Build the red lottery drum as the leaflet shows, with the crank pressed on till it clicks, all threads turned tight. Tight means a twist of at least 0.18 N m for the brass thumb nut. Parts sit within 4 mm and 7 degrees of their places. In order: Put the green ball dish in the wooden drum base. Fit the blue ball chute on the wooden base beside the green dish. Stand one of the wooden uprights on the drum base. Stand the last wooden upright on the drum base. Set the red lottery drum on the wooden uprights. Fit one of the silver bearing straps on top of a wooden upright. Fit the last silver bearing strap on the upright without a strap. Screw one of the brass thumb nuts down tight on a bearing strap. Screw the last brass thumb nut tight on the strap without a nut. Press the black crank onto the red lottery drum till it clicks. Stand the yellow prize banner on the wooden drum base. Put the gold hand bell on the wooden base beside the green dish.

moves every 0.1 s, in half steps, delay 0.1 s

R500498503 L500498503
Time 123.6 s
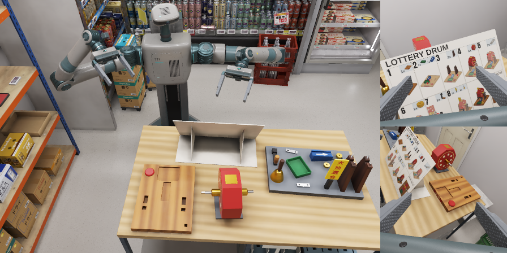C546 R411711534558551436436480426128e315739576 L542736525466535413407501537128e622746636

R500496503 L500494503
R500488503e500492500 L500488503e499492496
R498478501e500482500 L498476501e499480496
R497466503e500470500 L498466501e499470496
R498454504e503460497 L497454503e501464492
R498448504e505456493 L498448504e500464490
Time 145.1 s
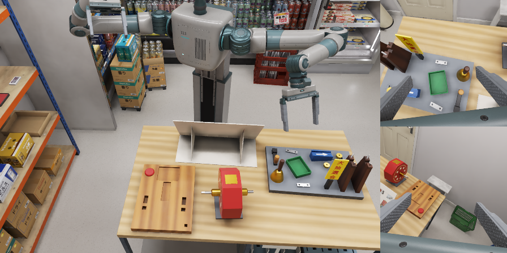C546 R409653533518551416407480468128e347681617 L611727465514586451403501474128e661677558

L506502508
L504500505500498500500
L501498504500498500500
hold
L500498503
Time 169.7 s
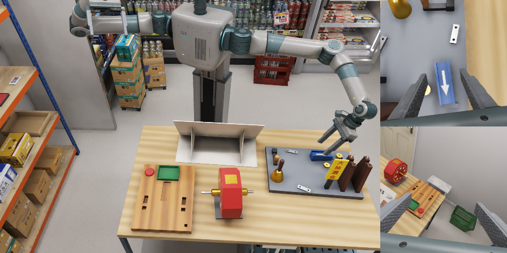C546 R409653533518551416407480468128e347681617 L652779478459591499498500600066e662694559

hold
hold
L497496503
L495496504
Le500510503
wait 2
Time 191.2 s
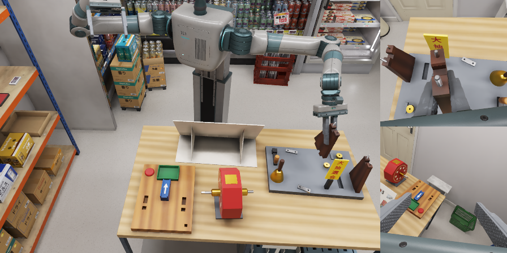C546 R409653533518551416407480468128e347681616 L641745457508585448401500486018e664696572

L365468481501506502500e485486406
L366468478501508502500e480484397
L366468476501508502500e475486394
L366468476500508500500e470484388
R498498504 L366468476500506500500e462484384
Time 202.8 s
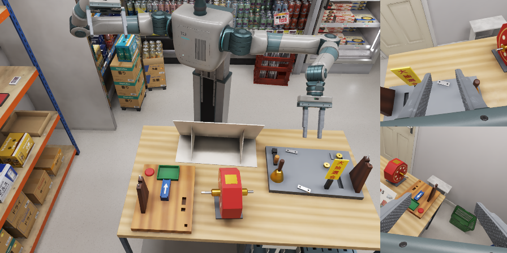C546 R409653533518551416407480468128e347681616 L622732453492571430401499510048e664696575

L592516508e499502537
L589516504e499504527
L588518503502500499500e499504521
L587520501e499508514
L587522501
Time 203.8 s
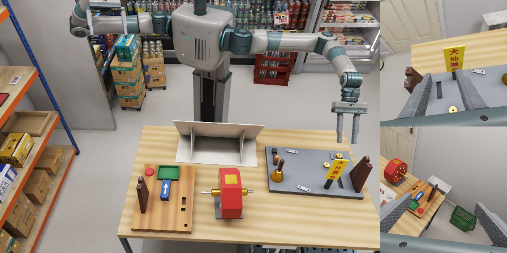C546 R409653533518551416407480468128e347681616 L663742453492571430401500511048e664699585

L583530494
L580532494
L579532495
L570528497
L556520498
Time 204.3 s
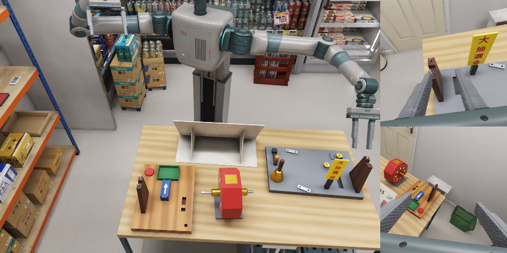C546 R409653533518551416407480468128e347681617 L679749451492571430401499511048e664702582

L533510499
L516504500
hold
hold
hold
hold
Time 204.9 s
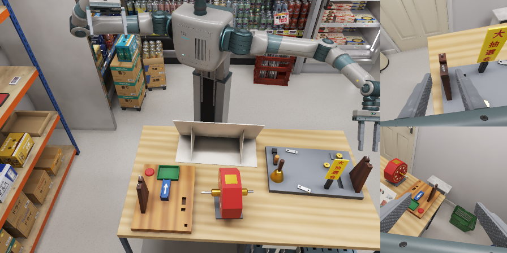C546 R409653533518551416407480468128e347681617 L685752451493571430401500510048e663704579

hold
L498496504
L495496504
hold
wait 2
L499514493e499514486
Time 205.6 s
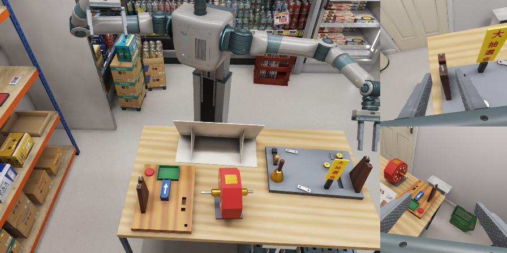C546 R409653533518551416407480468128e347681617 L684752451493571430401500510048e663704579

L498534481
L495556465
L493570454500502500500
L494578448
L495576450
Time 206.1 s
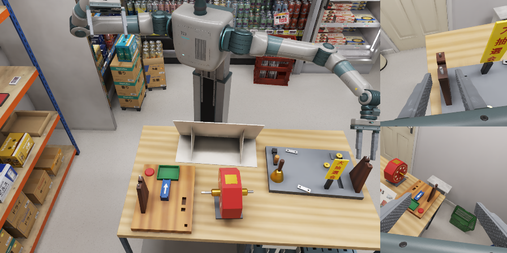C546 R409653533518551416407480468128e347681616 L683762444492571430401499511048e663707573

L496566457e488526448
L496552467
L497540477
L496532483
L497520490
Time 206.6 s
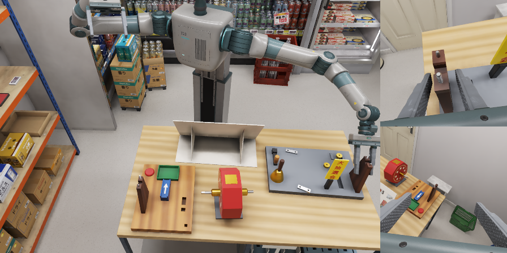C546 R409653533518551416407480468128e347681617 L682775435492571430401499511048e661712562

hold
hold
hold
L500496503500500500460
L500496503500500500460
L500498503500500500460
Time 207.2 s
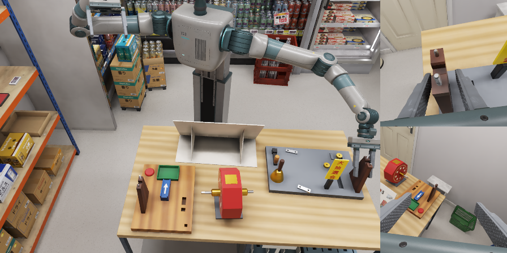C546 R409653533518551416407480468128e347681617 L682777434492571430401500511042e660713560

L500498503500500500483
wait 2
L500476503
L498454504
L493430504
L485422510e508474516
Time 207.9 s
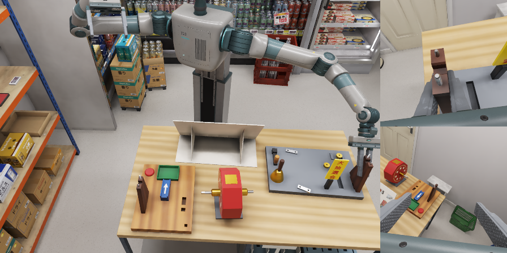C546 R409653532518551416407480468128e347681617 L683775434492571430401499511018e660711561

L468420518502502499500e509474526
L449426526504502499500e508476535
L420436538507504499500e510468544
L399446547507504499500e510468546
L382452555510504500500e508468548
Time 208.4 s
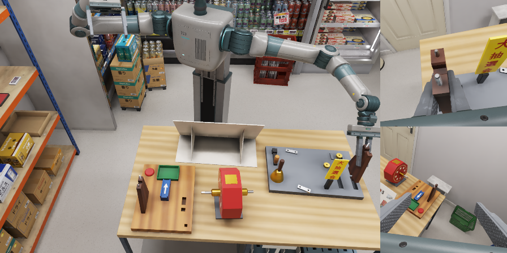C546 R409653533518551416407480468128e347681617 L672759439492574433401500512018e663703569

L378452559510504500500e506470539
L375454556510506500500e504472527
L374454552510506500500e503476516
L371454541510506500500e502478499
L369452533508504501500e500482484
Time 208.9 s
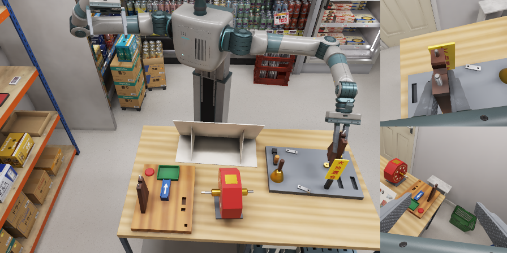C546 R409653533518551416407480468128e347681616 L649750449491578438401501515018e664698576

L367452521507504499500e499482464
L367450511506504501500e496484444
L368452497506504501500
L369450486
L370452475503502500500
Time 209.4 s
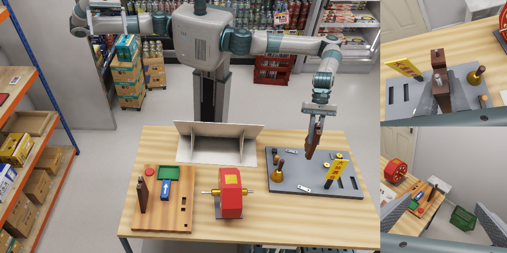C546 R409653533518551416407480468128e347681616 L618739452490581443402500517018e663693564

L373452465
L375452458
L377452454500500500500
L377454451
L377454451
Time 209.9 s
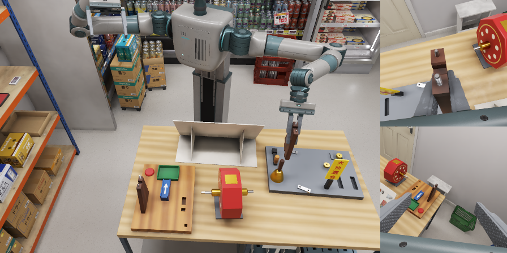C546 R409653533518551416407480468128e347681616 L594730445490582444402500518018e658690543

L377456451
L375458452
L374464454498498501500
L371468453496498501500e409480386
L369474455e403478391
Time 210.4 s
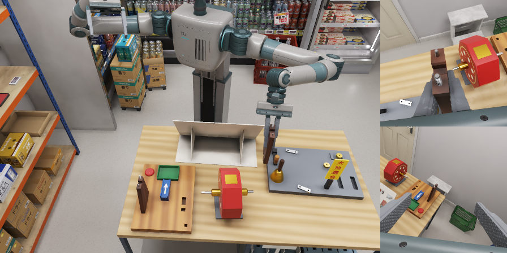C546 R409653533518551416407480468128e347681617 L567722433490582444402500518018e643687516

L369480457493498501500e400476401
L369486460493496501500
L367494464493496501500
L366500466493496501500
L367506467491496502500
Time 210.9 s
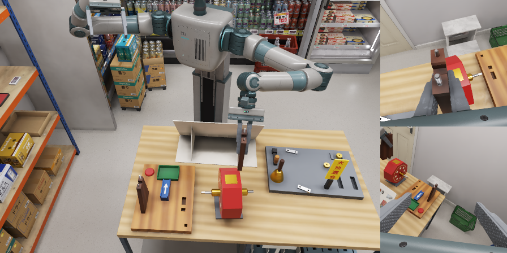C546 R409653533518551416407480468128e347681617 L539719423491580441401500515018e622683494

L367514470491494502500
L368520471490494503500
L372532473490494500500e379510447
L376542475490494500500e377514454
L387556476490496500500e387522463
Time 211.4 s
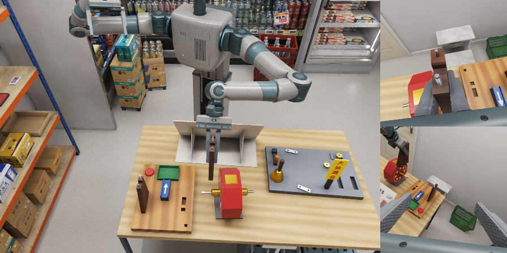C546 R409653533518551416407480468128e347681617 L507724415494576435401500510018e591684478

L400568479491496502500
L422574484
L439574488494498502500
L455576493
L466580494496498501500
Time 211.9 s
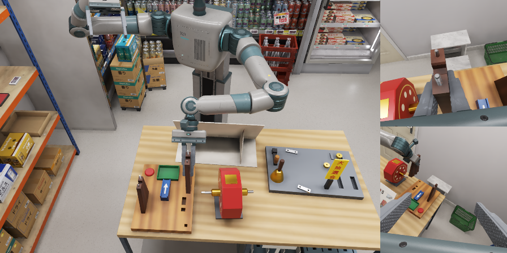C546 R408653533518551416407480468128e347681617 L489737411495573432400500508018e576690474

L476584496
L482584497
L489586499e477542501
L496584501
L498574501
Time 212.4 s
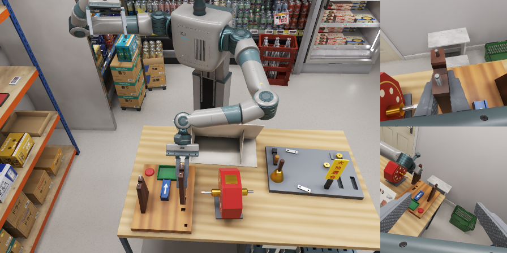C546 R408653533518551416407480468128e347681617 L482758410495572430400500507018e569702473

L501558502
L503534503
hold
L503502503
hold
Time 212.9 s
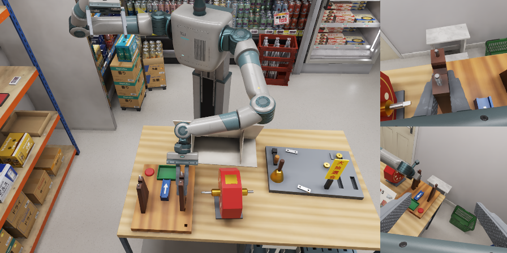C546 R409653533518551416407480468128e347681617 L482768410495572430400500507018e568706474

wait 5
L504496502
hold
hold
L501498502
hold
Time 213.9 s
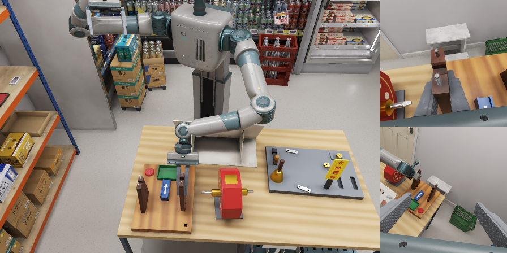C546 R409653533518551416407480468128e347681617 L483768410495572430400500507018e568706474

hold
L500500500
L502504499497498500500
L502508499
L501510502
L501510502
L501510502
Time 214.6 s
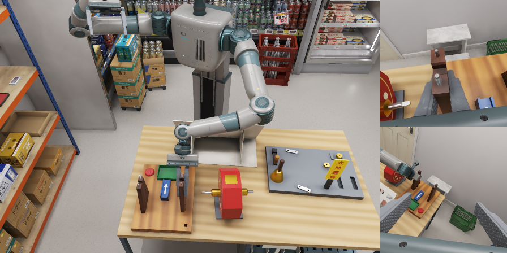C546 R408653533518551416407480468128e347681617 L483770409496571430400500506018e568707474

L501510502
L503510503
L503510503
L503512503
L501512502
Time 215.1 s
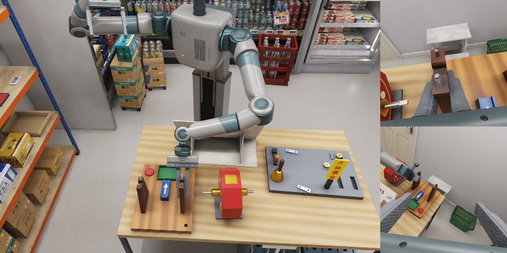C546 R409653533518551416407480468128e347681617 L482772409496571430400500506018e567709474

L501512502
L501512502
L501510502
L501508502
hold
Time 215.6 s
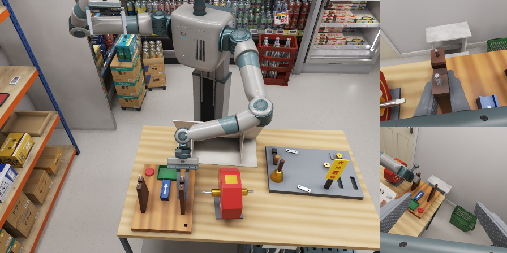C546 R408653533518551416407480468128e347681617 L482776409496571430400500506018e567711475

hold
hold
L501500502500500500514
hold
hold
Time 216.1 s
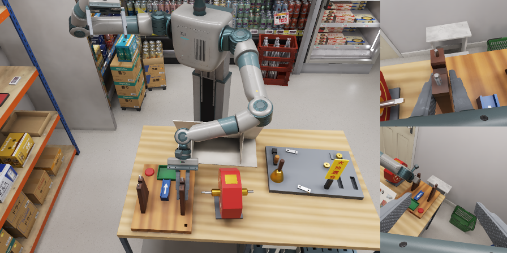C546 R409653533518551416407480468128e347681617 L482776409496571430400500506032e567711475

hold
hold
hold
hold
hold
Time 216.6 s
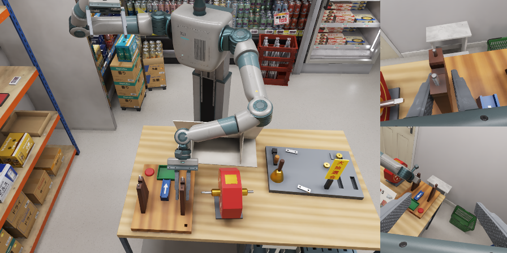C546 R409653533518551416407480468128e347681617 L482776409496571430400500506032e567711475

hold
hold
hold
hold
hold
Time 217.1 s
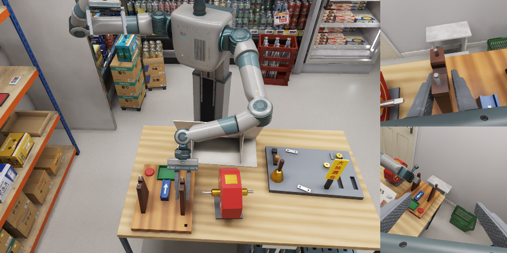C546 R408653533518551416407480468128e347681617 L482777409496571430400500506032e567711475

hold
hold
hold
L503494503
L503480510
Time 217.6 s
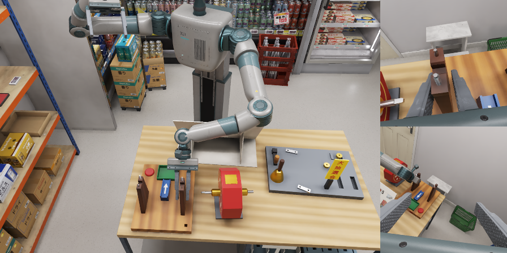C546 R409653533518551416407480468128e347681617 L482777409496571430400500506032e567711475

L503460523e507476496
L503436539
L505416550
L506402557
L507394559
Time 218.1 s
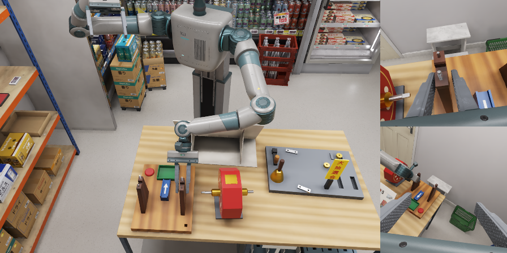C546 R409653533518551416407480468128e347681617 L483767414496571430400500506032e569706474

L510400556500500500500e513452497
L519412549e520456499
L545430536e542464504
L572446521500500500540e566474511
L600460508500500500540e593478519
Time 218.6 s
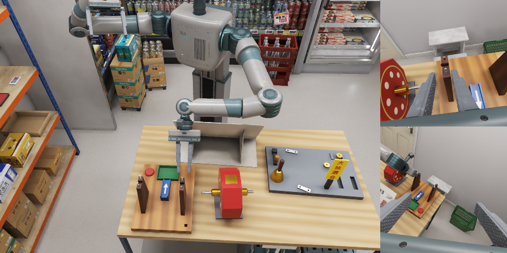C546 R408653533518551416407480468128e347681617 L487746426496571429400500506032e578696474

L616470503500498500540e605484527
L623480502500494500539e606486532
L622486503499492498500
L612494504499492498500
L598494502497494500500
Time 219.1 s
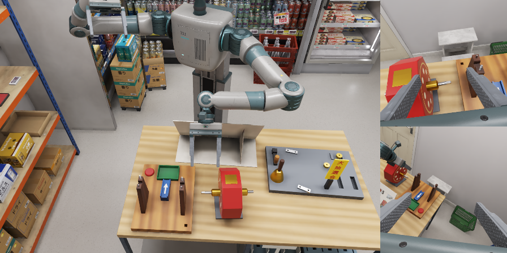C546 R409653533518551416407480468128e347681617 L509742427497570429400500504108e596693480

L589496502497494500500
L584498501
L571498501499496498500
L557500503
L534500503500498500500
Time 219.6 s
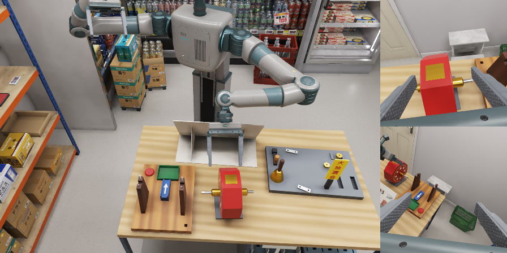C546 R409653533518551416407480468128e347681616 L529741426500569428400500500110e613693488

hold
hold
hold
hold
hold
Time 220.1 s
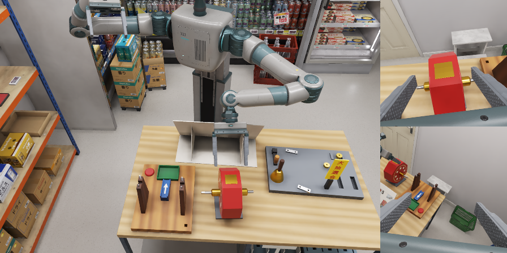C546 R409653533518551416407480468128e347681616 L533741427500569428400500500110e617693490

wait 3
Re498498504 L498514491e491498495
L499534480e491504495
L500558466
L503574456498500501500
L503578451
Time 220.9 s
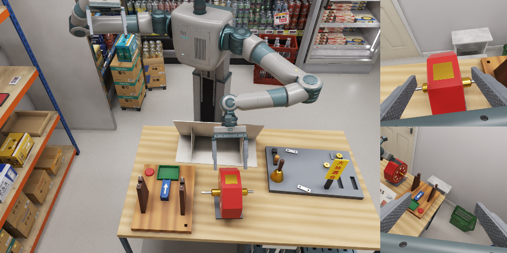C546 R409653533518551416407480468128e347681617 L533746423501569428400500500110e615694490

L502578452
L501568460
L500554469
L501542476
L502532480
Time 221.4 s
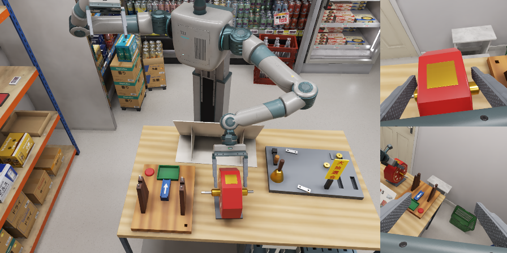C546 R409653533518551416407480468128e347681617 L533762413500569428400500499110e612701488

L500520487e486504493
hold
hold
hold
hold
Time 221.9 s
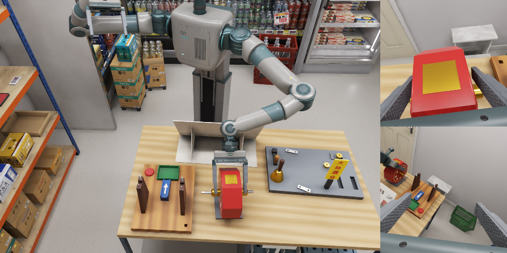C546 R409653533518551416407480468128e347681617 L533767410500569427400500500110e611702488

L503496503500500500460
L501498502500500500460
L501498502500500500460
L500498503500500500460
L500498503500500500490
L500498503500500500490
L500498503500500500490
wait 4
L498474501
L497450503
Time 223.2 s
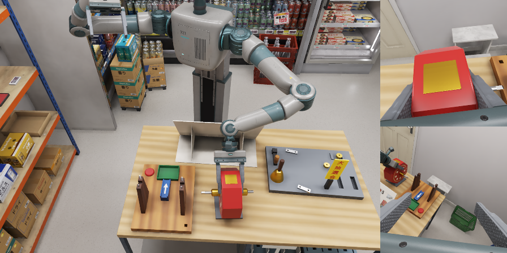C546 R409653533518551416407480468128e347681617 L533767410500569428400500499080e611702488

L492414499
L484390500
L470372499500500500500e479456484
L457366494501502502500e465448477
L441366489503502500500e449446469
